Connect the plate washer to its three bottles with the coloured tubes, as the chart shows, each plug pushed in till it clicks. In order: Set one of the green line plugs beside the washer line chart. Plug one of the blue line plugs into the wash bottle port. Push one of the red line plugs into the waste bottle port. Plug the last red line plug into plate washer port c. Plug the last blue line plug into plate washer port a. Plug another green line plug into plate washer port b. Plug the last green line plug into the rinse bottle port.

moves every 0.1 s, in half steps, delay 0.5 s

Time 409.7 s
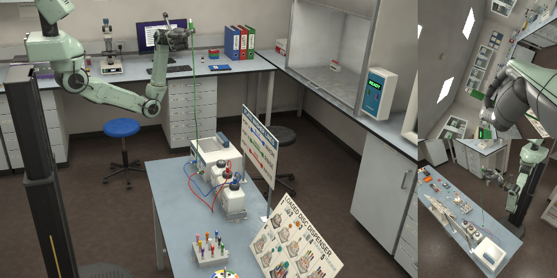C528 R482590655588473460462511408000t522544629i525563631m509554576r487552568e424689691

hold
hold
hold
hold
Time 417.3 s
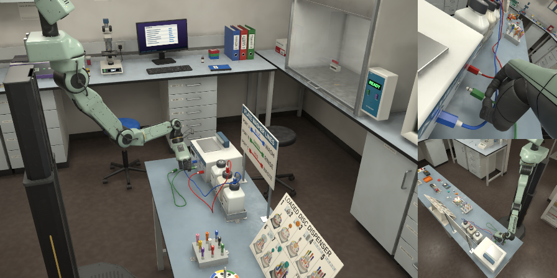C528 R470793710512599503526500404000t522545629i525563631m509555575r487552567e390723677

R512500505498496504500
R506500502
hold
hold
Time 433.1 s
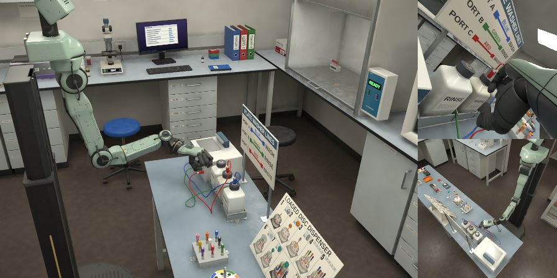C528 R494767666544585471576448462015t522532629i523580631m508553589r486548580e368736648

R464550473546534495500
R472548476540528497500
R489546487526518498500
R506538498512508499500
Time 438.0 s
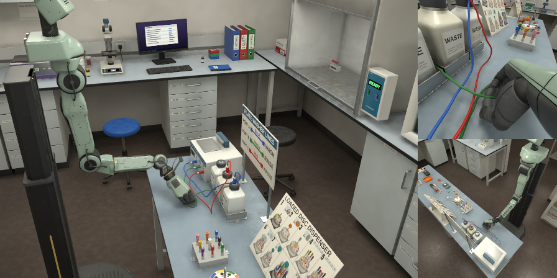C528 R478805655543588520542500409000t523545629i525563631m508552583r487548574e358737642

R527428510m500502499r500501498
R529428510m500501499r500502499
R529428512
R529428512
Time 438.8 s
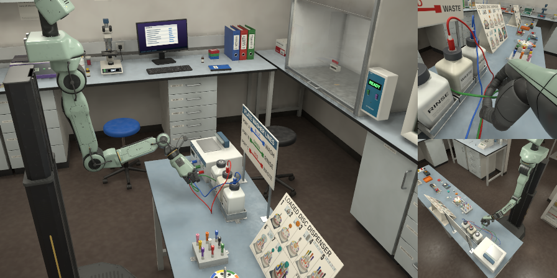C528 R485773658543588519542500409000t523545629i525563631m508554576r486552567e363737643

R535432515
R533430514
R529428514
R525428512
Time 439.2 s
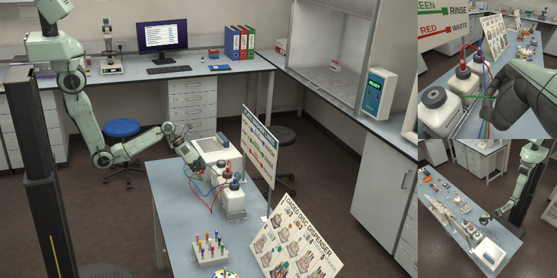C528 R491760660543588520542500409000t523545629i525563631m508554576r486552567e372735647

R519428511
R515430511
R511442509
R508456507
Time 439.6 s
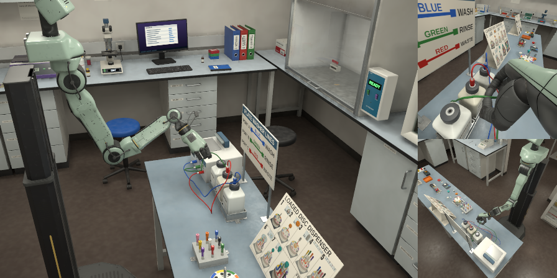C528 R499743663542588520542500409000t523545629i525563631m508554576r486552567e384732651

R508462507
R506468504
R504484502
hold
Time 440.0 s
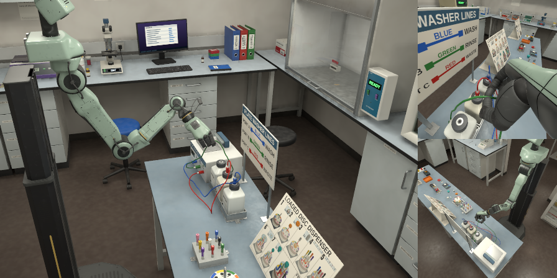C528 R503727666543588519542500409000t523545629i525563631m508554576r486552567e395727655

R500500500
hold
hold
hold
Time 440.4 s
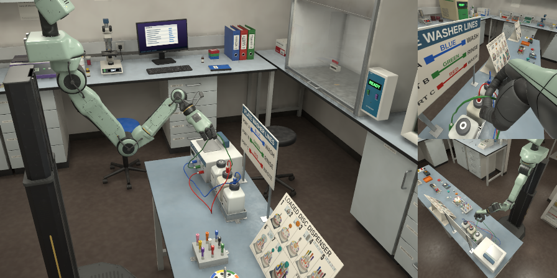C528 R504720667543588519542500409000t523545629i525563631m508554576r486552567e400724658

hold
hold
hold
hold
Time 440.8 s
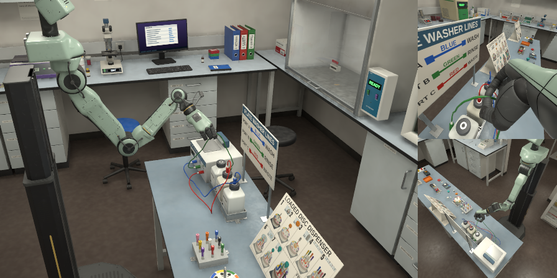C528 R505720667542588519542500409000t523545629i525563631m508554576r486552567e401724658

hold
hold
R497490514502498498500
R492482529502498496500
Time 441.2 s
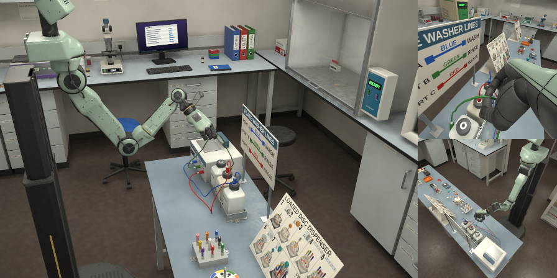C528 R505720667543588520542500409000t523545629i525563631m508554576r486552567e400724658

R489474541502500494500
R484470547503500492500
R469474540
R452482527502498498500
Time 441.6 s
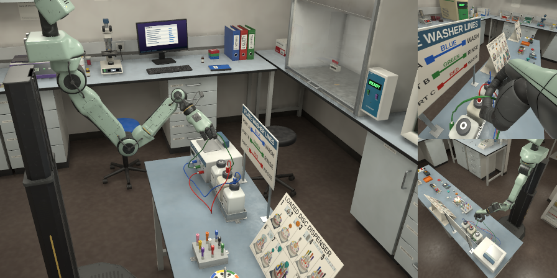C528 R505720667543588520542500409000t523545629i525563631m508554576r486552567e400724658

R442492504502500496500
R439498485504500494500
R445502482504500494500
R457500485502500494500
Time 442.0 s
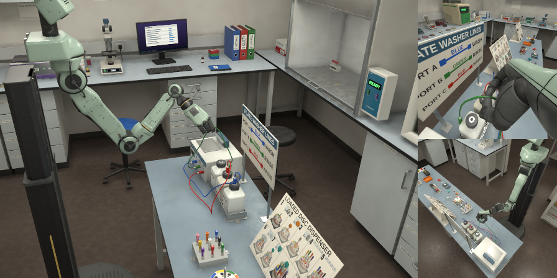C528 R502714677547586522543500410000t523545629i525563631m508554576r486552567e400723662

R465502487502500494500
R469502490502500496500
R480500493
R494500498
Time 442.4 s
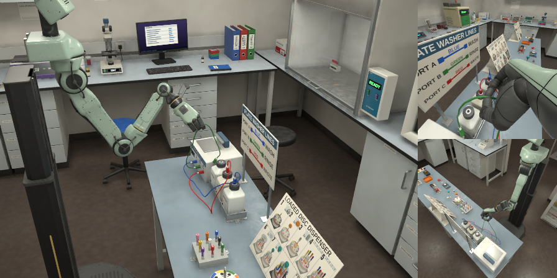C528 R489712677550583524543500410000t523545629i525563631m508554576r486552567e393727661

hold
hold
hold
hold
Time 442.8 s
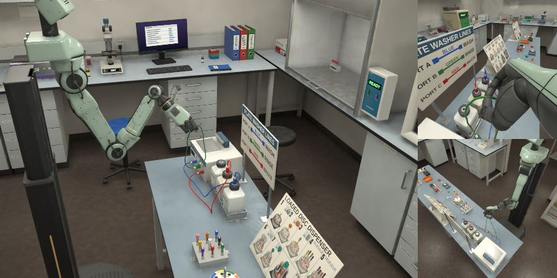C528 R482712675553581525543500410000t523545629i525563631m508554576r486552567e384731658

hold
hold
hold
hold
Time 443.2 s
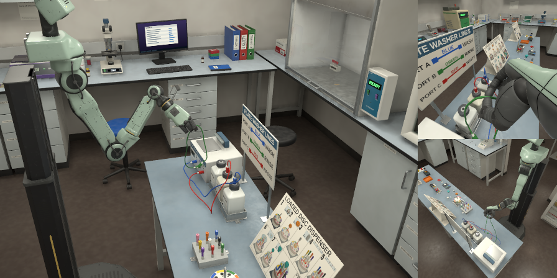C528 R482712675553581525543500410000t523545629i525563631m508554576r486552567e384731657

hold
hold
hold
hold
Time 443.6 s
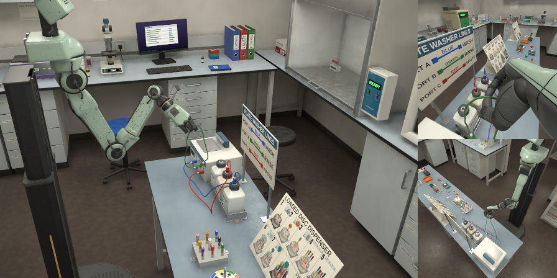C528 R482712675553581525543500410000t523545629i525563631m508554576r486552567e384731657

hold
hold
hold
hold
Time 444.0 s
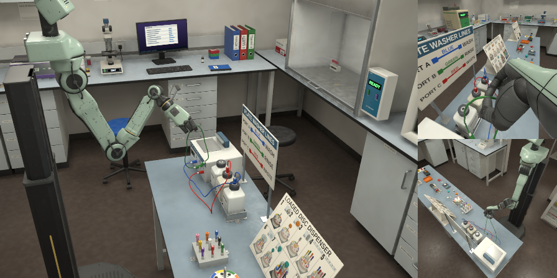C528 R482712675553581525543500410000t523545629i525563631m508554576r486552567e384731657

hold
hold
hold
hold
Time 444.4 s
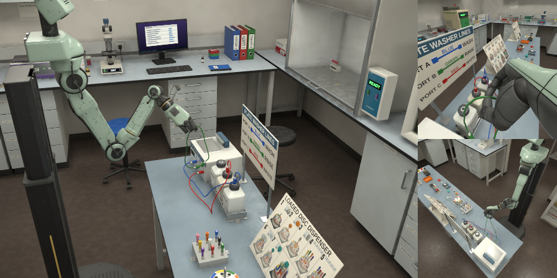C528 R482712675553581525543500410000t523545629i525563631m508554576r486552567e384731657

hold
B496500500
B485500500
B471500500
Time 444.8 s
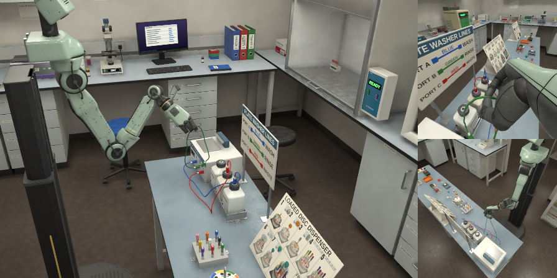C528 R482712675553581525543500410000t523545629i525563631m508554576r486552567e384731657

B462500499
B461500499
B468500500
B481500500
R514506505500500500500
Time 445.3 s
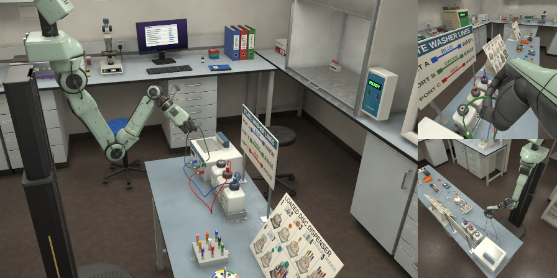C528 R480713674552582525543500410000t523545629i525563631m508554576r486552567e381731657

hold
hold
hold
hold
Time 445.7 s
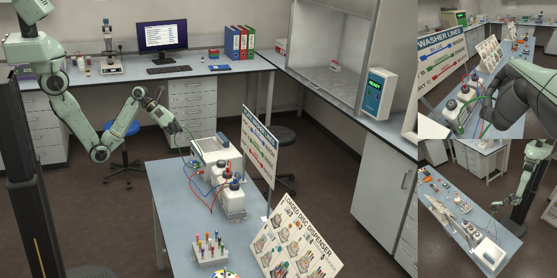C528 R462711668553581525543500410000t523545629i525563631m508554576r486552567e366731652

hold
hold
hold
hold
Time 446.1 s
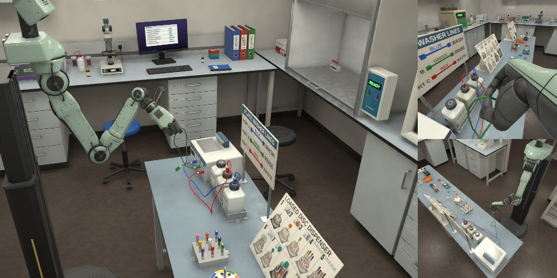C528 R464712669553581525543500410000t523545629i525563631m508554576r486552567e365731651

R489500515500492500500
R478500532500482500500
R470504548500472500500
R470506560500466500500
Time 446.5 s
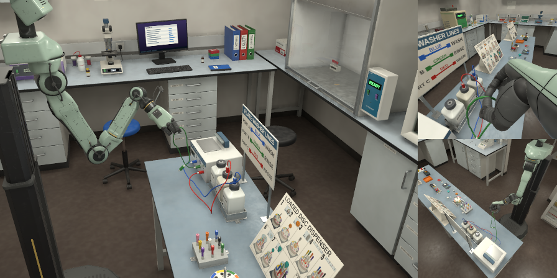C528 R463712668553581525543500410000t523545629i525563631m508554576r486552567e365731651

R467510564500466500500
R467512564500468502500
R469518564500468502500
R471522564500470502500
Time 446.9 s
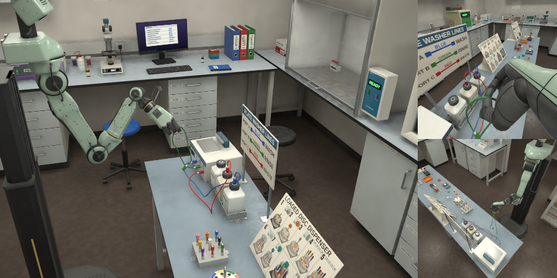C528 R462712671552581527547500412000t523545629i525563631m508554576r486552567e363732651

R473524564500470502500
R473526564500470502500
R473528562498472502500
R476530560498474502500
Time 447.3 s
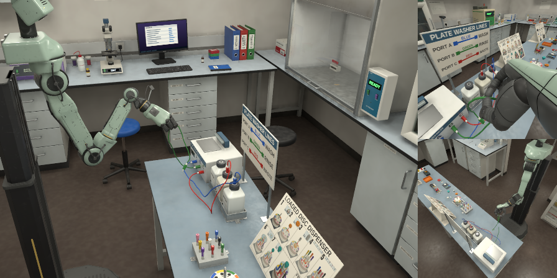C528 R454714685544581538566499425000t523545629i525563631m508554576r486552567e358733650

R480542553498476502500
R485554547498478502500
R487558545498480502500
R487558539500480502500
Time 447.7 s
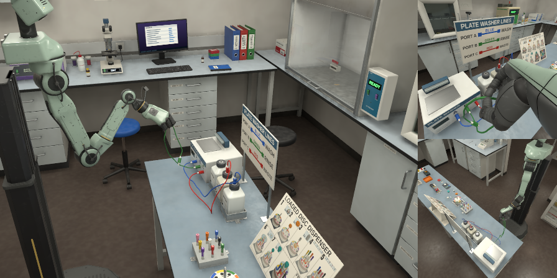C528 R447720701532583547583500444000t523545629i525563631m508554576r486552567e353734649

R495558508500480500500
R504556472500480500500
R512544447500482500500
R515530431502484500500
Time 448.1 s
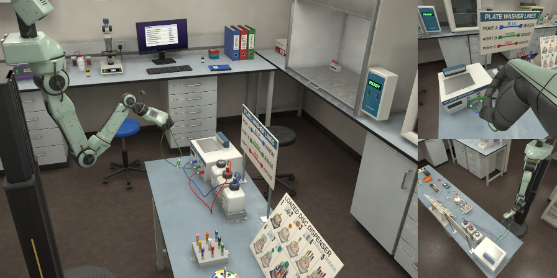C528 R442729713521584549592500461000t523545629i525563631m508554576r486552567e350735648

R517522425502488500500
R517520427500490500500
R517524431500490500500
R517530433500490500500
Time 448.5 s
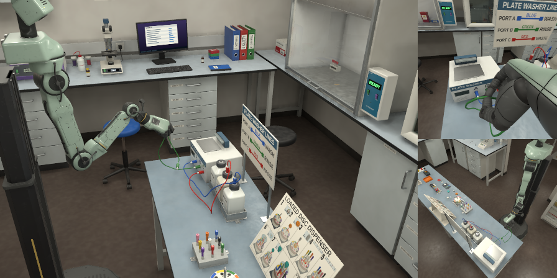C528 R441742716513585551597500475000t523545629i525563631m508554576r486552567e345736642

R517538435498492500500
R517542437498492498500
R518544439500492498500
R518544439500492500500
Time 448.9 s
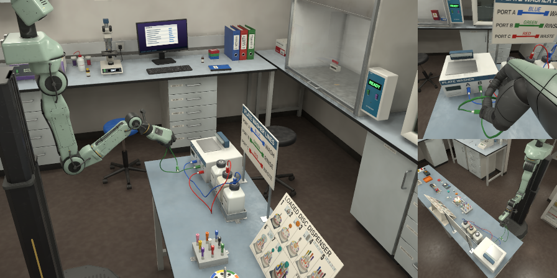C528 R443747703508585553599500485000t523545629i525563631m508554576r486552567e339737636

R516544439500492500500
R516544439498492500500
R516550443498492500500
R514554449498494500500
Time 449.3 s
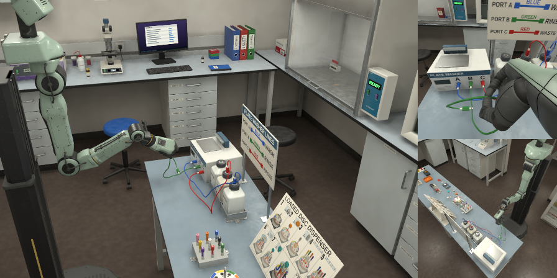C528 R447754688504585553600500492000t523545629i525563631m508554576r486552567e336737634

R511556453498494500500
R511558453498494500500
R513558453498494500500
R513558453498494500500
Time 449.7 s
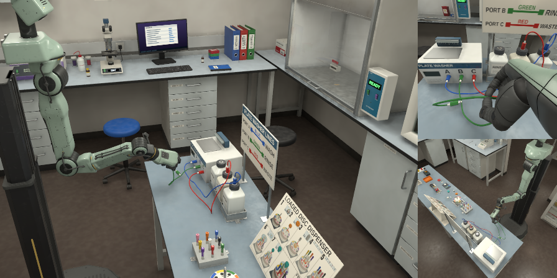C528 R451765673500585553600500500000t523545629i525563631m508554576r486552567e337737634

R511560453496494500500
R511560455496494500500
R513558461
R510556469496498500500
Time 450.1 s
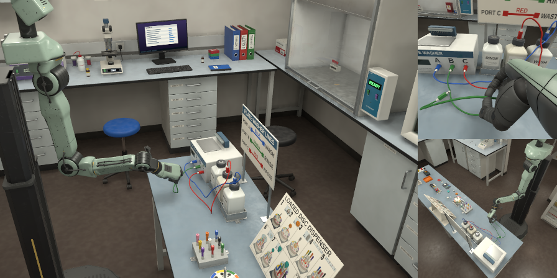C528 R453778662497585552600500506000t523545629i525563631m508554576r486552567e340737633

R508548476496498500500
R505538484
R503532490
R500528494
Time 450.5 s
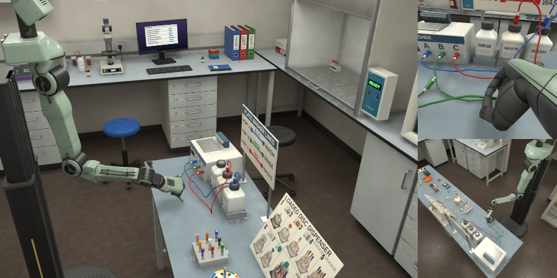C528 R456791651494586551599500511000t523545629i525563631m508554576r486552567e346737632

R500516498
hold
R500500500
hold
